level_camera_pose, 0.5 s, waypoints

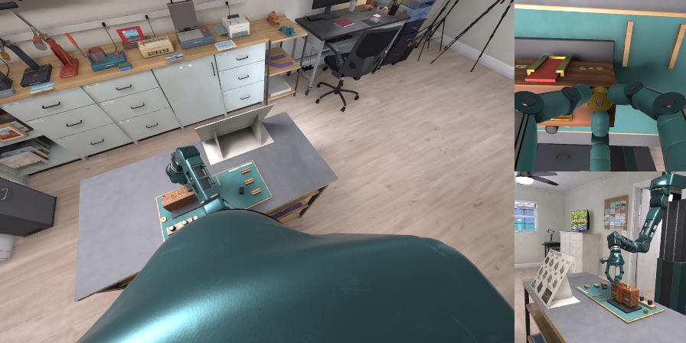R -312 721 343, 0 100 -1, 100 0 -4, 20, tips 0 -19 152, 15 9 151, -16 9 152. Base. Camera 858, 0 87 50, 100 0 0
R422680336500600499600500496020t500500500i500500500m500500500 B500500500

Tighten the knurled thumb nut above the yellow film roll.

R422680336500600500590500456023t500498500i501501500m499501500
